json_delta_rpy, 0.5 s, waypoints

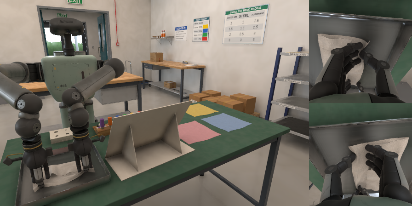R 630 -153 27, -3 1 -100, -99 -14 2, 25, tips 0 -22 145, 23 20 146, 0 21 146, -23 20 147. L 625 12 33, 0 0 -100, 99 13 0, 0, tips 0 6 143, 23 -4 145, 0 -11 147, -23 -4 145. Base. Camera 1372 21 537, -88 36 -30, 38 92 0

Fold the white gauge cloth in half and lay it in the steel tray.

{"right": {"position": {"x": 0.0, "y": 0.0, "z": -1.3}, "rotation": {"roll": 0.0, "pitch": 0.1, "yaw": 0.0}, "grip": 0.28, "thumb": {"thumb_x": 0.0, "thumb_y": -5.5, "thumb_z": 0.0}, "index": {"index_x": 0.0, "index_y": 5.8, "index_z": 0.0}, "middle": {"middle_x": 0.0, "middle_y": 5.4, "middle_z": 0.0}, "ring": {"ring_x": 0.0, "ring_y": 5.8, "ring_z": 0.0}}, "left": {"position": {"x": 0.4, "y": -0.8, "z": -0.4}, "rotation": {"roll": -0.1, "pitch": 0.7, "yaw": 0.0}, "thumb": {"thumb_x": 0.0, "thumb_y": -5.6, "thumb_z": -2.4}, "index": {"index_x": 0.0, "index_y": -0.7, "index_z": 0.0}, "middle": {"middle_x": 0.0, "middle_y": 6.9, "middle_z": -3.0}, "ring": {"ring_x": 0.0, "ring_y": 0.6, "ring_z": -0.3}}, "base": {"forward": 0.3, "left": 0.3, "turn_left": 0.0}}
